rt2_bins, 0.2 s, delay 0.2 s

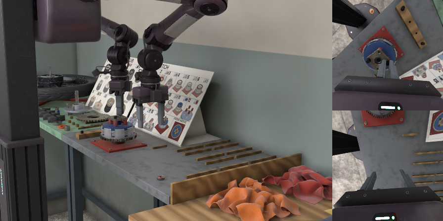R 288 -126 131, 0 0 -100, 100 0 0, 66. L 306 125 122, 0 0 -100, 69 73 0, 9. Base. Camera -521 -1466 508, 53 82 -21, 84 -54 0

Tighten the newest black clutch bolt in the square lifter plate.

0 128 128 128 128 128 128 103 128 128 128 128 128 39 255 128 128 128
